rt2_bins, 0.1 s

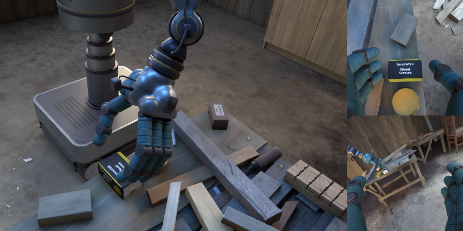R 612 -9 240, 26 96 -7, 87 -27 -41, 202, tips 0 -119 232, 37 116 235, 0 116 235, -37 116 235. L 467 829 116, 56 -1 -83, -3 -100 -1, 125, tips 0 78 232, 37 -75 234, 0 -75 234, -37 -77 234. Camera 777 1306 699, -56 -54 -62, -73 68 8

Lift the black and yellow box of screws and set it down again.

0 128 128 128 128 128 128 0 128 128 128 128 128 128 128 128 128 128 128 128 129 128 119 128 128 128 96 128 128 128 128 128 128 128 128 128 128 128 128
